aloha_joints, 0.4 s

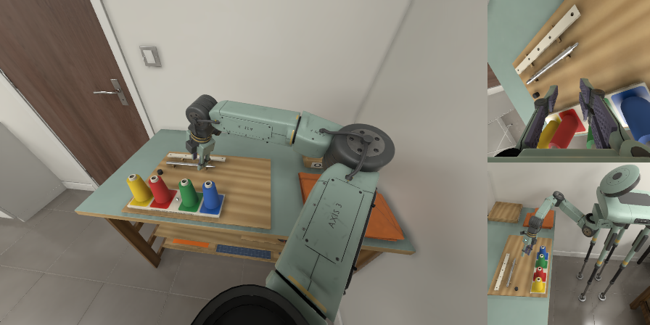R joints 39 110 -81 110 -79 69 111, 714 224 911, 27 30 -91, -53 -75 -40, 38. Torso joints 571. Base. Camera 241 7 1310, 76 7 -64, 9 -100 0
[0.678, 1.919, -1.419, 1.920, -1.375, 1.210, 1.929, 0.32, 0.571, 0.000, 0.000, 0.000]

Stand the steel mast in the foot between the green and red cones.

[0.592, 1.922, -1.476, 1.781, -1.297, 1.247, 2.138, 0.32, 0.571, 0.000, 0.000, 0.000]
